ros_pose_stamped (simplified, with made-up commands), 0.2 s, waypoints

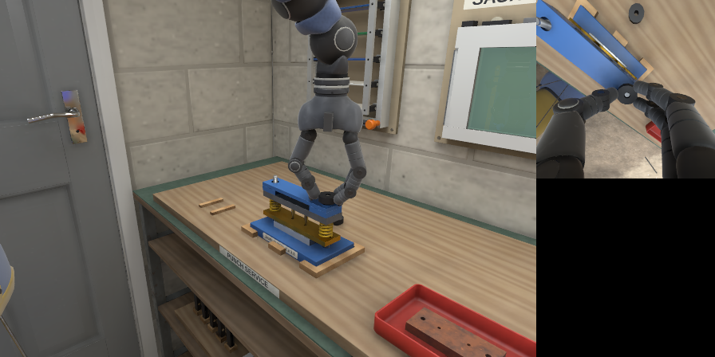R 747 1 923, 0 0 -100, 85 -53 0, 24, tips 0 -24 176, 15 22 178, -15 24 178. Camera 450 -556 1170, 29 90 -34, 95 -32 -2
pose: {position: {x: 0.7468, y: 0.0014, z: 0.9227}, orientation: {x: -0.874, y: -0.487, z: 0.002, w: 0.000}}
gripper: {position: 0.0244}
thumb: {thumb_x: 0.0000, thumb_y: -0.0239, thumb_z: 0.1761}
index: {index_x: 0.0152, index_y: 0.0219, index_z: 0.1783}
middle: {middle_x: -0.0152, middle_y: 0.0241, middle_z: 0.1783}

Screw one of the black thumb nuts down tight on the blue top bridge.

pose: {position: {x: 0.7471, y: 0.0017, z: 0.9221}, orientation: {x: -0.944, y: -0.330, z: 0.002, w: 0.002}}
gripper: {position: 0.0088}
thumb: {thumb_x: 0.0000, thumb_y: -0.0144, thumb_z: 0.1731}
index: {index_x: 0.0152, index_y: 0.0134, index_z: 0.1753}
middle: {middle_x: -0.0152, middle_y: 0.0147, middle_z: 0.1753}
